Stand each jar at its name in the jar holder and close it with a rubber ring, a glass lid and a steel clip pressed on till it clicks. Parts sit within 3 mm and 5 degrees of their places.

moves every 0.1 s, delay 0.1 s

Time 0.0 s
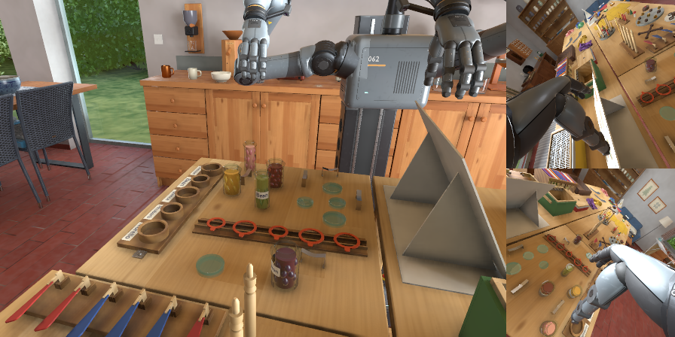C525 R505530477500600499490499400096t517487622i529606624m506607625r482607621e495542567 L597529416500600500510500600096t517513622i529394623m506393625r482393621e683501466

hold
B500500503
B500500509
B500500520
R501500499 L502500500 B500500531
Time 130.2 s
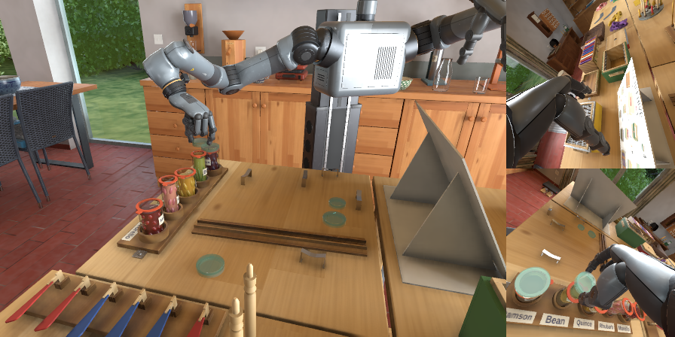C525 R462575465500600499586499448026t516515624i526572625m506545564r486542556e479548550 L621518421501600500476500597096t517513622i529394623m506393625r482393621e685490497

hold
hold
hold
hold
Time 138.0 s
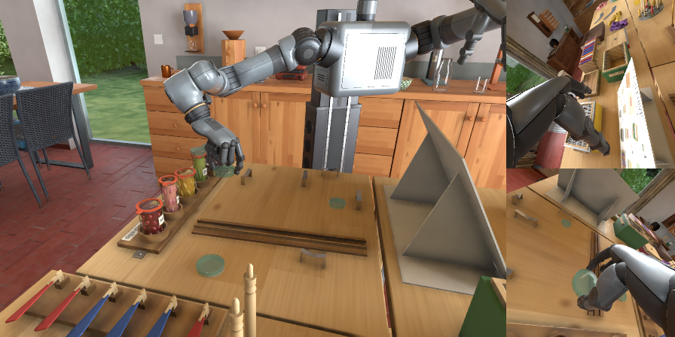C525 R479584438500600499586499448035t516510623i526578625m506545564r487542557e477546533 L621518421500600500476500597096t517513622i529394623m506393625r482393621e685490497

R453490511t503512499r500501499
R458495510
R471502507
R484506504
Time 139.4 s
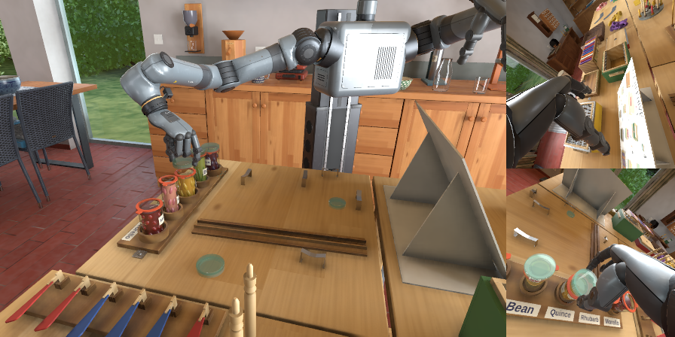C525 R454582444500600499586500448035t517509623i526577625m506545564r486543556e476542529 L621518421501600500476500597096t517513622i529394623m506393625r482393621e685490497

R502511499
R501512500
R500510501
R500506500
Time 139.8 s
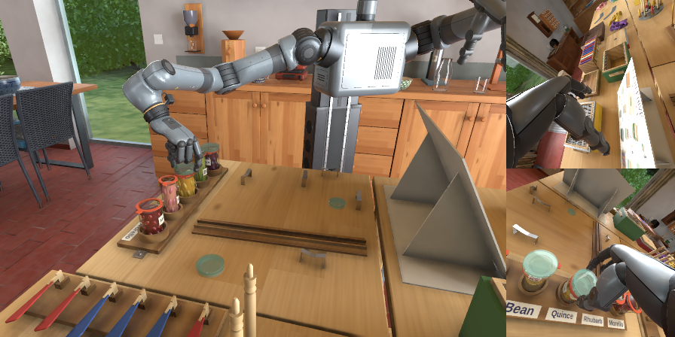C525 R455587444500600500586500448035t517509623i526577625m506545564r486543556e477544529 L621518421501600500476500597096t517513622i529394623m506393625r482393621e685490497

R500503500
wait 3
Rt501506500i500494499
R500500500t500499500i500499500
Ri500501500
R500499500t500499500i500502500
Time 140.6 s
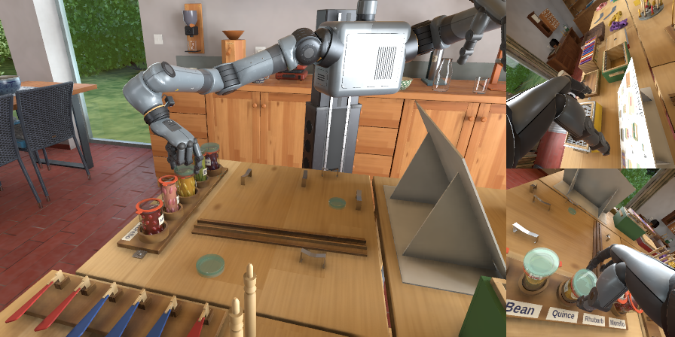C525 R455587444500600500586500448037t517508623i526578625m506545564r486543556e477544529 L621518421501600500476500597096t517513622i529394623m506393625r482393621e685490497

R500493500500499500500t500498500i500502500e498494500
R502487500t500497500i500503500
R513481500500496500500t500495500i501508500m500499504r500499504
R527480500500492499500t500498500m500500506r500497506
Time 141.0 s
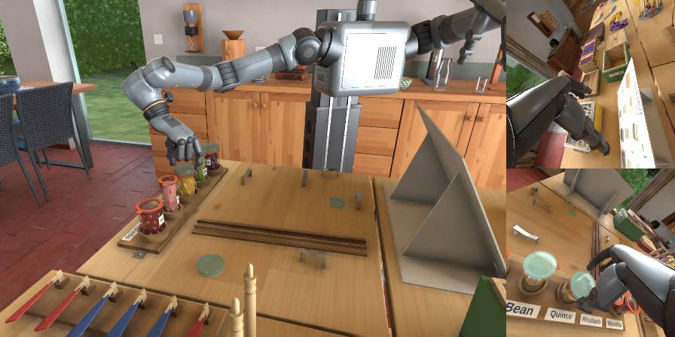C525 R456584444500600500586500450041t517505623i527581625m506545564r486543556e476542529 L621518421501600500476500597096t517513622i529394623m506393625r482393621e685490497

R541487499500488500500m500500506r500498507
R550498498500486500500t500501500m500500506r500499506
R552506498501484499500m500499505r500500504e502505499
R551510498501483499500r500500503e502503495
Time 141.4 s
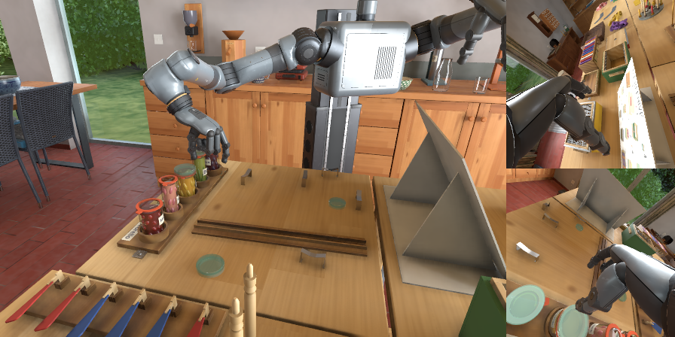C525 R474580443500600500594500466045t517504623i527587625m506544572r487540564e477543531 L621518421501600500476500597096t517513622i529394623m506393625r482393621e685490497

R550511498500482500500m500500502
R550512498500482499500
R548513498500482499500
R547513498500482499500
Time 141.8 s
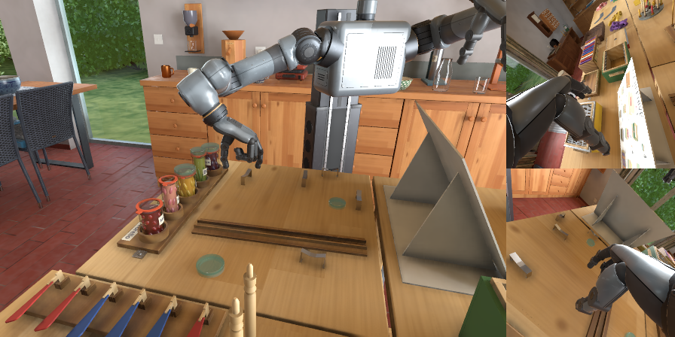C525 R496585442500600500600500493045t517504623i527587625m506544575r487540567e478545528 L621518421501600500476500597096t517513622i529394623m506393625r482393621e685490497

R547513499500482500500
R547513499499482500500
R547512499499482499500
R547512498500482499500
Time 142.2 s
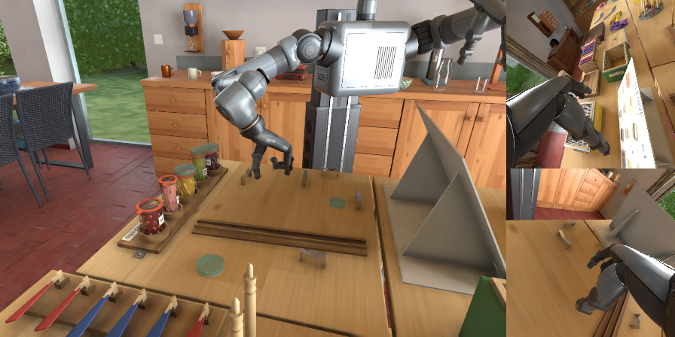C525 R516591441499600500598501520045t517504623i527587625m506544575r487540567e480548520 L621518421501600500476500597096t517513622i529394623m506393625r482393621e685490497

R549513498500482500500
R550513498500483500500
R551514498500484499500
R550514498500485499500
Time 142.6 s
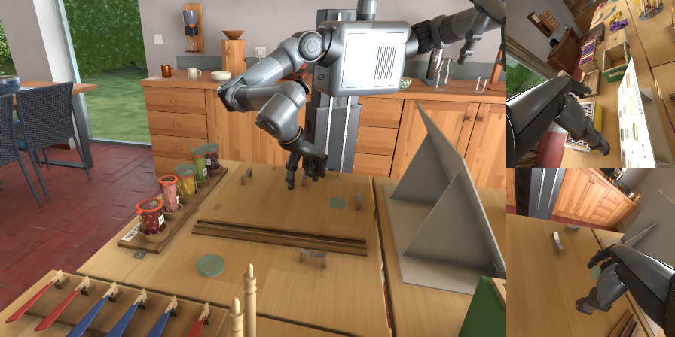C525 R538597440500600500589500545045t517504623i527587625m506544575r487540567e486553509 L621518421501600500476500597096t517513622i529394623m506393625r482393621e685490497

R545513499499487500500
R539512499499490500500
R527511499500493500500
R516509500500496499500
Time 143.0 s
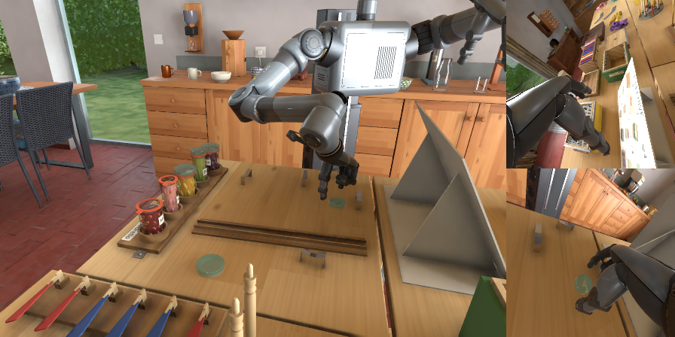C525 R556603439499600500579500561045t517504623i527587625m506544575r487540567e496558498 L621518421501600500475500597096t517513622i529394623m506393625r482393621e685490497

R507506500
hold
hold
R500499500500500500500
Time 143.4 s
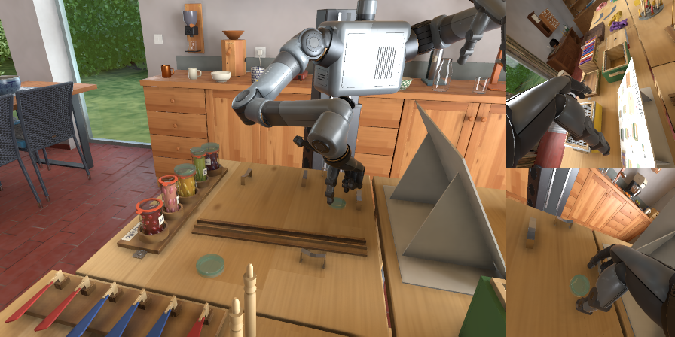C525 R559605439500600500578500563045t517504623i527587625m506544575r487540567e499560496 L621518421501600500476500597096t517513622i529394623m506393625r482393621e685490497

hold
hold
hold
R499504501t500503500i500496500
R499508501t500505500i499494500
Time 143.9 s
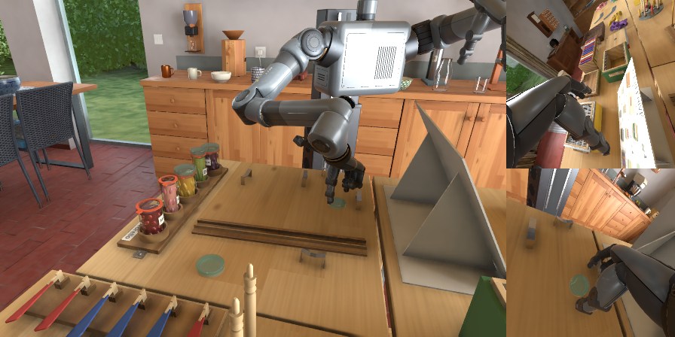C525 R559605438500600500578500563045t517504623i527587625m506544575r487540567e499560496 L621518421501600500476500597096t517513622i529394623m506393625r482393621e685490497

R500511501i499494500
R501511500t500504500i500494500
R500509500t500504500i500495500
R500507500i500495500
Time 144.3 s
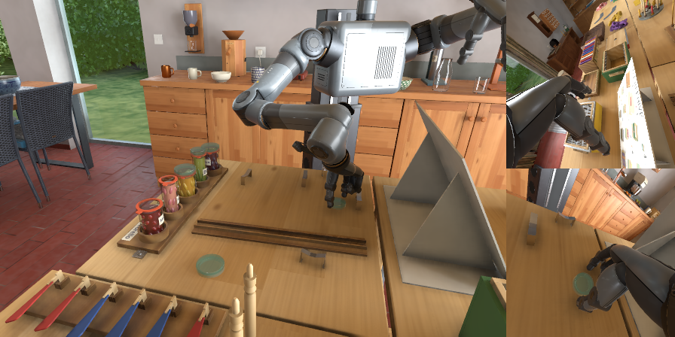C525 R559609439500600500578500563037t517509623i527580625m506544575r487540567e500561497 L621518421501600500476500597096t517513622i529394623m506393625r482393621e685490497

Rt500503500i500495500
Rt500504500i500496500
Ri500496500
Rt500504500i500496500
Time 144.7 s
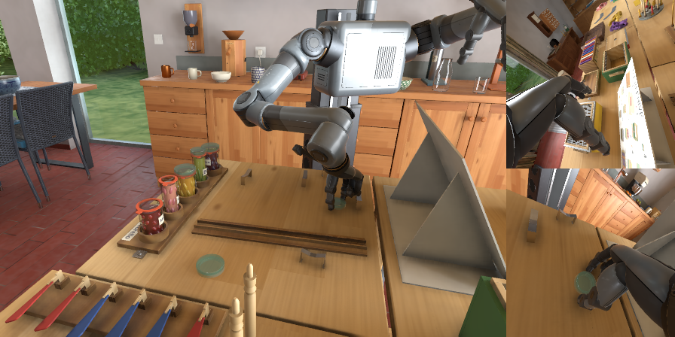C525 R559611439500600500578500563030t517513623i526575625m506544575r487540567e500561497 L621518421501600500476500597096t517513622i529394623m506393625r482393621e685490497

Rt500504500i500496500
Rt500502500i500498500
Rt500506500i499494499m500500499r500500499
Rt501510499i499490498m500500497r500500497
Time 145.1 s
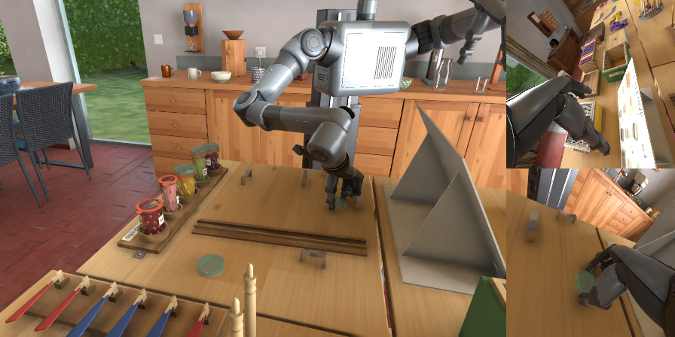C525 R559611439500600500578500563028t517515623i526574625m506544575r487540567e500561497 L621518421501600500476500597096t517513622i529394623m506393625r482393621e685490497

Rt501511499i499488498
R500500500t501512499i499488498m500500497r500500497
R499495500m500500497r500500497
R496488500499501500500t502513498m500500497r500500497
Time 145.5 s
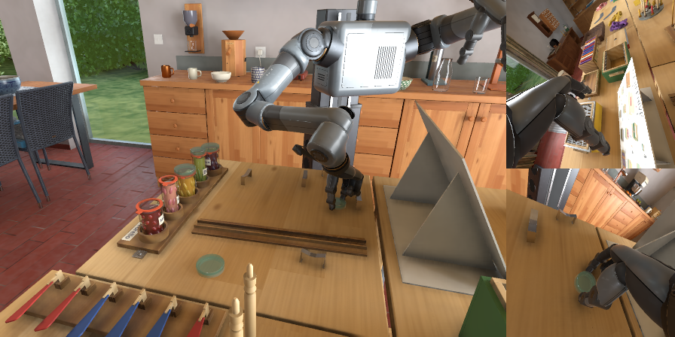C525 R559611439500600500578500563026t516516624i526573625m506544572r487540563e500561497 L621518421501600500476500597096t517513622i529394623m506393625r482393621e685490497

R484482498499505500500m500500497r500500497
R470480496500509500500
R458481494501513500500i499487497m500500497r500501497
R452483493501516500500
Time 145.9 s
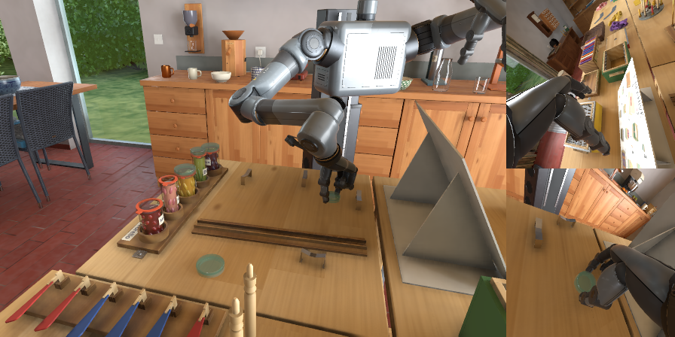C525 R552604438500600499582500557025t516517623i526573625m506544568r487540560e495558499 L621518421500600500476500597096t517513622i529394623m506393625r482393621e685490497

R450485492500518500500m500500497r500501498
R451485492500519500500
R453486493500519500500
R455486493500519501500i499488497m500501499r500501499e485486516
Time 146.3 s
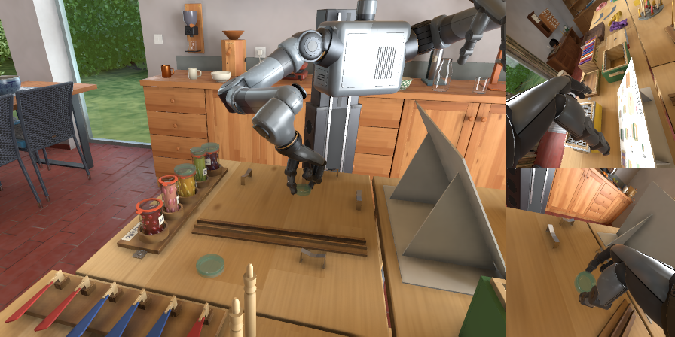C525 R531597435500600500594500534025t516517623i526573625m506544565r487542557e487552508 L621518421501600500476500597096t517513622i529394623m506393625r482393621e685490497

R457487493500519501500e487486514
R457487494500519500500
R458488494500519500500
R458488494500518500500
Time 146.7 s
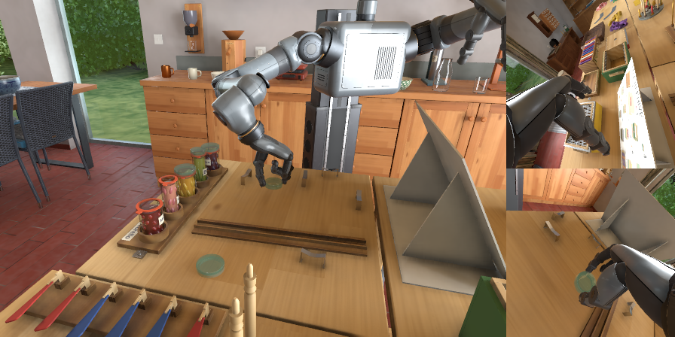C525 R512591432500600500600500505026t516517623i526573625m506545564r486543556e481547515 L621518421500600500476500597096t517513622i529394623m506393625r482393621e685490497

R458487493500518500500
R458487493501519501500
R458487494500519501500
R457487494500519500500t504512499
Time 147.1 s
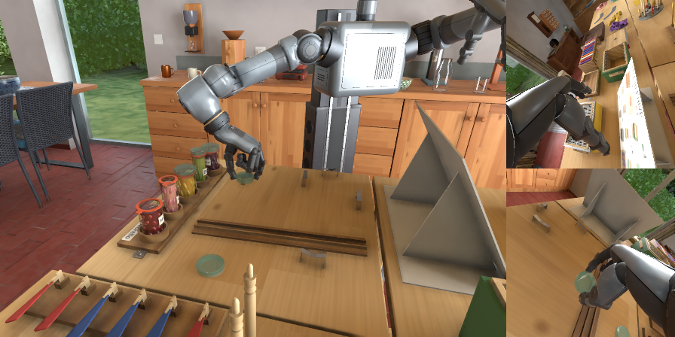C525 R493585430501600500597500477026t516517623i526573625m506545564r486543556e479544519 L621518421501600500476500597096t517513622i529394623m506393625r482393621e685490497

R455487494500519500500
R453486493500519501500
R451485492500518501500e497486495
R450485492500517501500e498484491
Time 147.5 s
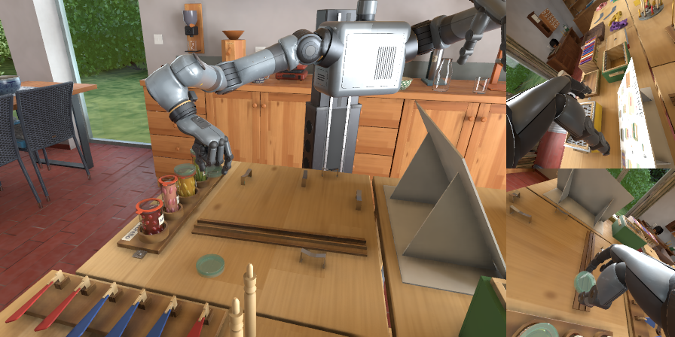C525 R473580427501600500587499450026t517516624i526572625m506545564r486543556e478541519 L621518421501600500476500597096t517513622i529394623m506393625r482393621e685490497

R452488492500516501500e500485487
R457494493500513501500
R470502495500509501500
R483506497499505501500
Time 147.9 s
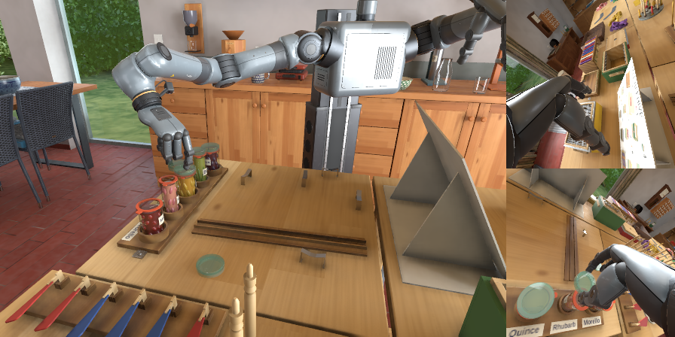C525 R453575424501600500573499431026t518516624i526572625m506545564r486543556e478535513 L621518421501600500476500597096t517513622i529394623m506393625r482393621e685490497

R494505499t501513498
hold
hold
hold
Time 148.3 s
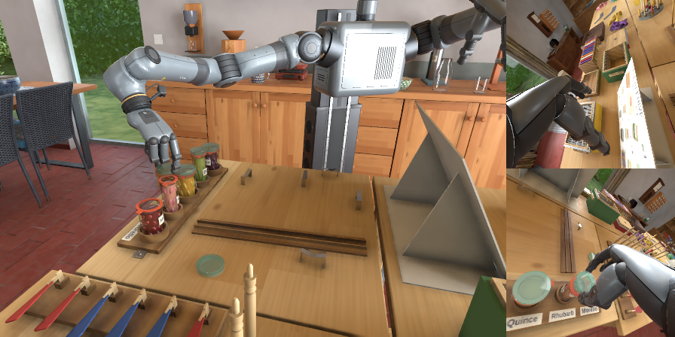C525 R448577424500600499570499428026t517516624i526572625m506545564r486543556e478535511 L621518421501600500476500597096t517513622i529394623m506393625r482393621e685490497

hold
R500504499
R501507499
R501510499501500500500
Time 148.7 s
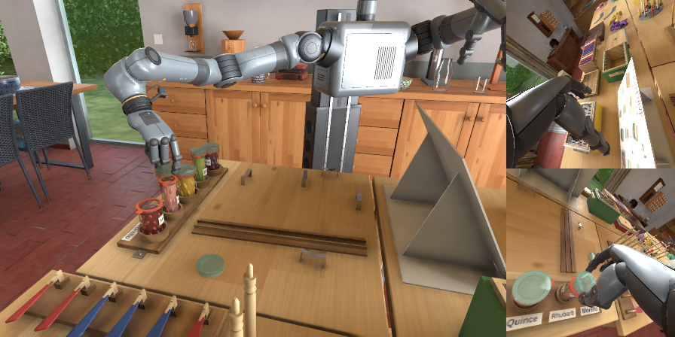C525 R448578423500600499570499428026t516516624i526573625m506545564r486543556e478535511 L621518421501600500476500597096t517513622i529394623m506393625r482393621e685490497

R500511500
R500509500
R500506500
hold
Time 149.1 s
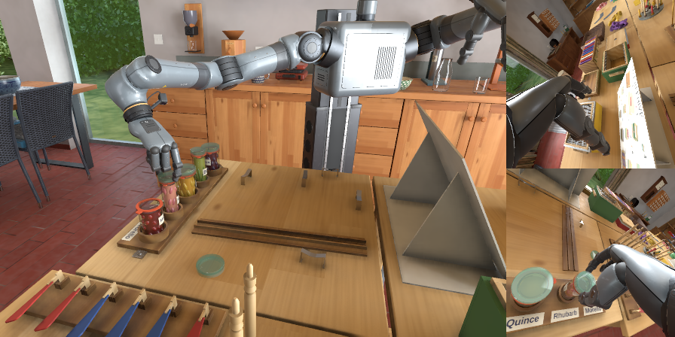C525 R448582423500600500570500428026t516516624i526573625m506545564r486543556e479537510 L621518421501600500476500597096t517513622i529394623m506393625r482393621e685490497

R500501500
hold
hold
R500501500
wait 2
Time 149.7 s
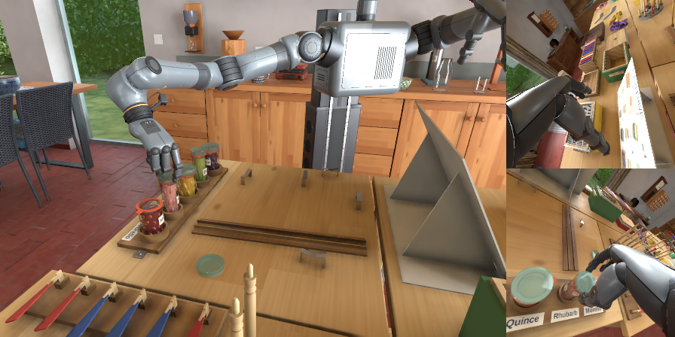C525 R448582423500600500570500428026t516516624i526572625m506545564r486543556e479537510 L621518421501600500476500597096t517513622i529394623m506393625r482393621e685490497

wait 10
Rt502509499i499492499
R500500500t501503500i500498500
Rt500499500i500501500
R500499500t500499500i500501500
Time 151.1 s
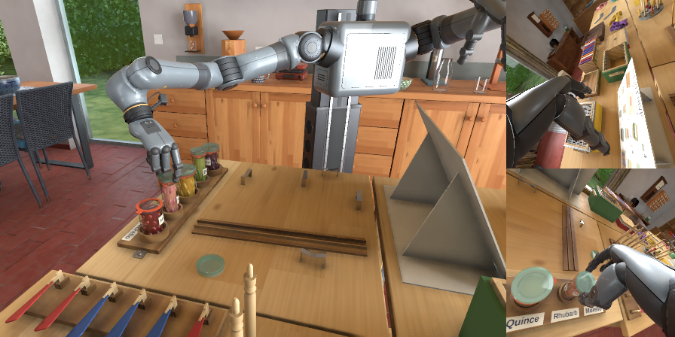C525 R448582423500600500570500428027t516516624i526573625m506545564r486543556e479537510 L621518421501600500476500597096t517513622i529394623m506393625r482393621e685490497

R500493500500501500500t500498500i500501500
R502485498500502500500t500498500i500502500
R509480487499506500500t500494500i500507500m500499502r500499502
R517480476499510500500t500490500i501512500m500500506r500499505
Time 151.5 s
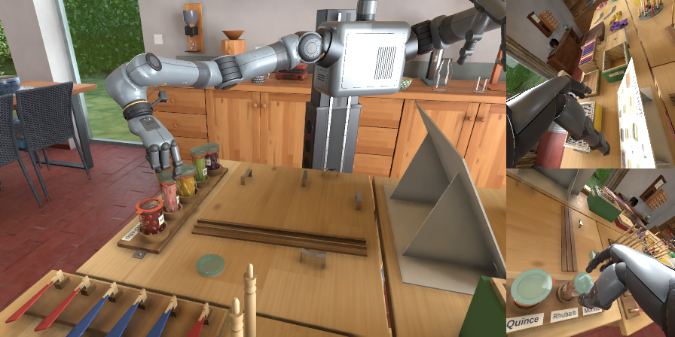C525 R449580423500600500569500427030t516514624i526575625m506545564r486543556e479536511 L621518421501600500476500597096t517513622i529394623m506393625r482393621e685490497

R524490465500514500500t500488500i501515500m500500506r500499505
R528504458500517500500m500500506r500499506
R529513456500518500500m500500505r500499505
R527517458500519500500t501499500m500499504r500499504e510507484
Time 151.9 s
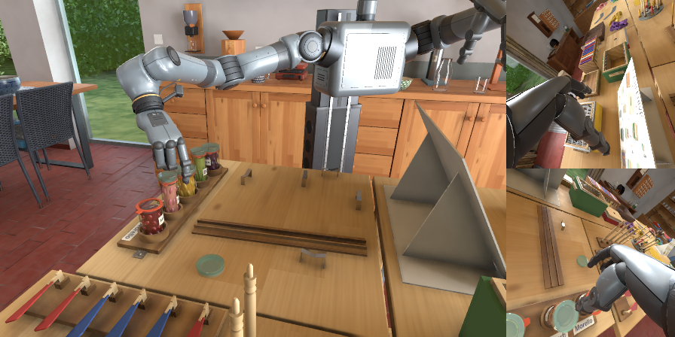C525 R458575409500600500553500415049t516502624i528591625m506544570r487541562e480536507 L621518421501600500476500597096t517513622i529394623m506393625r482393621e685490497

R526519461499519500500
R526522463499519500500r500500501
R525528463499519501500m500500501r500500501
R523534465499519501500
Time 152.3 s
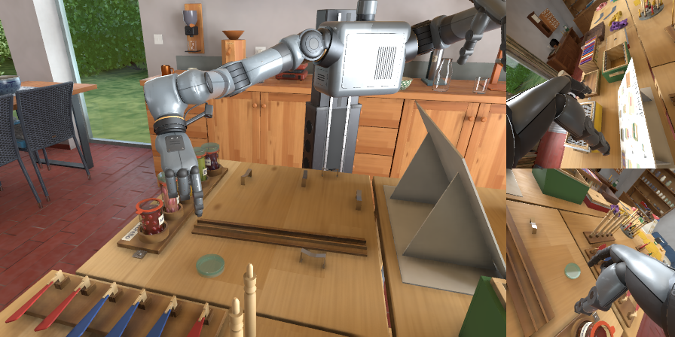C525 R469583392501600501527500404051t517500624i528592625m506543574r487540566e486540499 L621518421501600500476500597096t517513622i529394623m506393625r482393621e685490497

R519538472499516500500
R513538481499513500500
R507531490499509501500
R503522497499506501500
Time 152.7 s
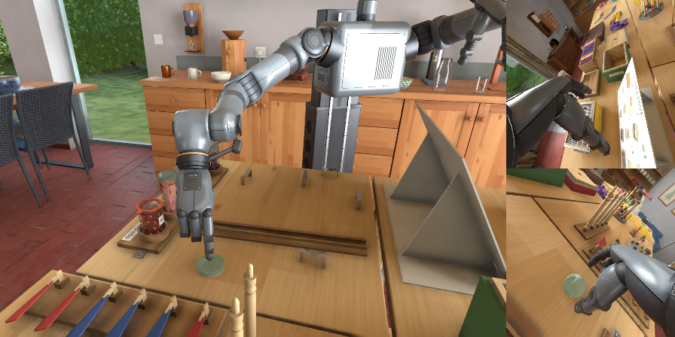C525 R477599379501600500503500400051t517500624i528592625m506544575r487540567e495547490 L621518421501600500475500597096t517513622i529394623m506393625r482393621e685490497

R500512500
hold
hold
hold
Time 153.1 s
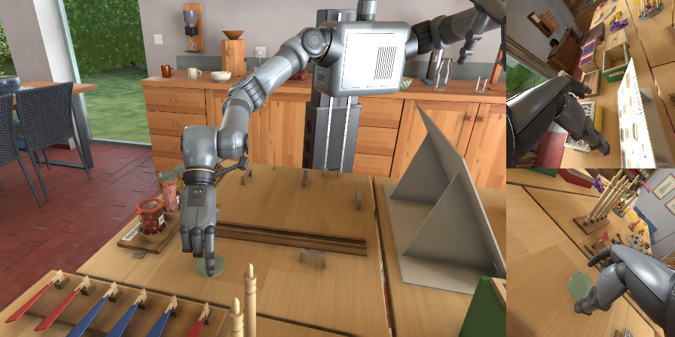C525 R477605378500600500498500400051t517500624i528592625m506544575r487540567e497550489 L621518421501600500476500597096t517513622i529394623m506393625r482393621e685490497

hold
R500503500t500504500i500495500
R500507500
R500510500t500504500i500495500
R500511500t500504500i500495500
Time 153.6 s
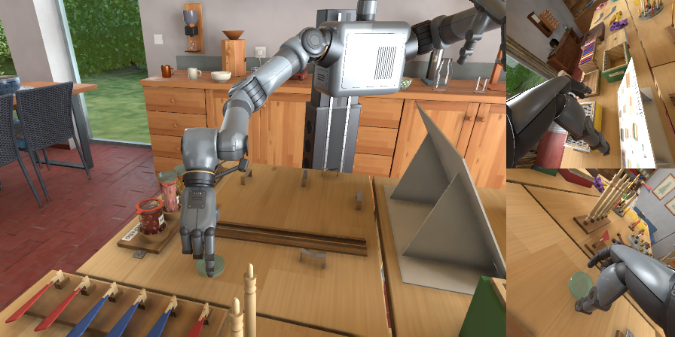C525 R477606378500600500498500400046t517503624i527588625m506544575r487540567e497550489 L621518421501600500476500597096t517513622i529394623m506393625r482393621e685490497

R500510500t500504500i500495500
R500507500i500495500
Rt500503500i500495500
R500501501i500495500
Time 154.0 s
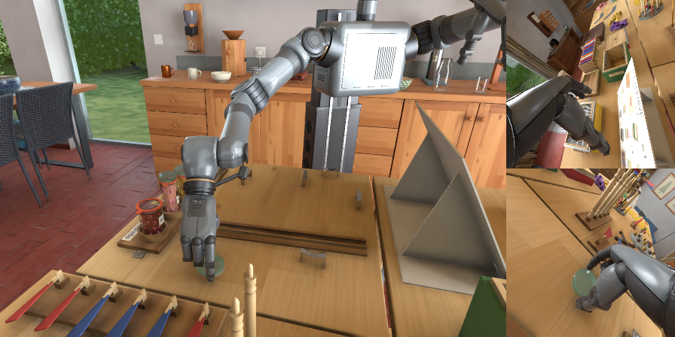C525 R477610378500600500498500400039t517507624i527582625m506544575r487540567e499551488 L621518421501600500476500597096t517513622i529394623m506393625r482393621e685490497

Rt500503500i500495500
Rt500499500i500498500
Rt500504500i500494499m500500499r500500499
Rt500509500i499490499m500500497r500500497
Rt500512500i499489499
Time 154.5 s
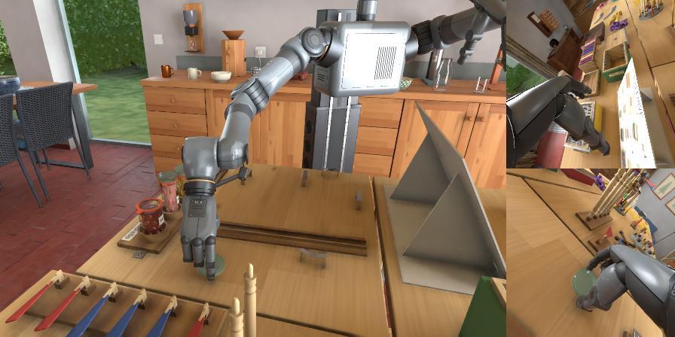C525 R477611378500600500498500400036t517508624i526578625m506544574r487540566e499551488 L621518421501600500476500597096t517513622i529394623m506393625r482393621e685490497

R500499500t501513499i499489498m500500497r500500497
R500494500i499488498m500500497r500500497
R500487500m500500497r500500497
R497474502500499500500m500500497r500500497
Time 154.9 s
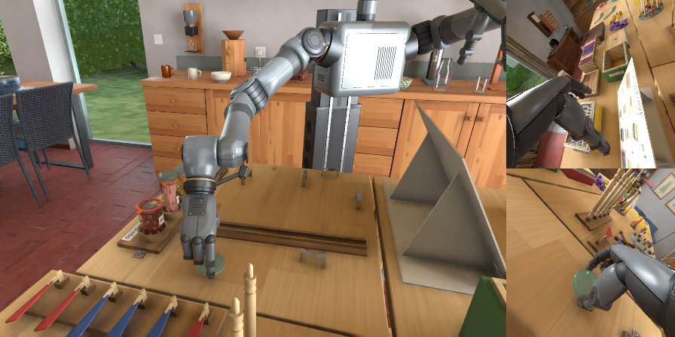C525 R477609379500600500498500400035t516509624i526578625m506544570r487540562e498551489 L621518421501600500476500597096t517513622i529394623m506393625r482393621e685490497

R493463505
R485458511500498500500m500500497r500501497
R476459517
R467465523501497500500m500500497r500501498
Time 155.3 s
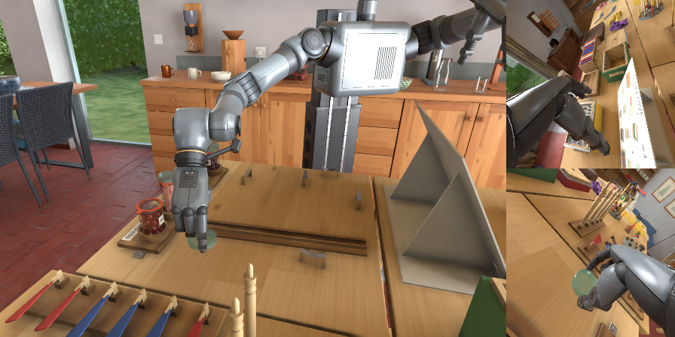C525 R472594382500600499500499400035t516509624i526578625m506544567r487541559e493547492 L621518421501600500476500597096t517513622i529394623m506393625r482393621e685490497

R461473526501497500500
R458480528500497499500
R458483529500497499500t502512499m500501499r500501499
R460488527500498500500
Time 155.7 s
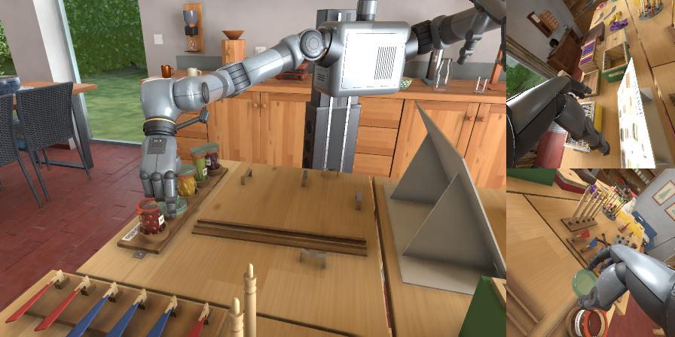C525 R456583393500600499505499400035t516509624i526578625m506544564r487542557e485540500 L621518421501600500476500597096t517513622i529394623m506393625r482393621e685490497

R464493524
R475501517500499500500
R486506510
R495505504
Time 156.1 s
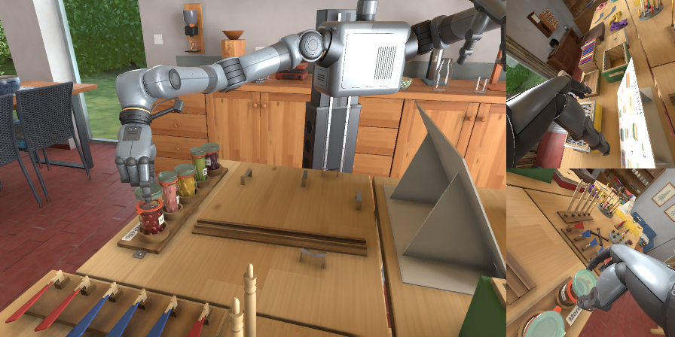C525 R443581403500600499507499400035t516509623i526578625m506545564r486542556e482537504 L621518421501600500476500597096t517513622i529394623m506393625r482393621e685490497

hold
hold
hold
hold
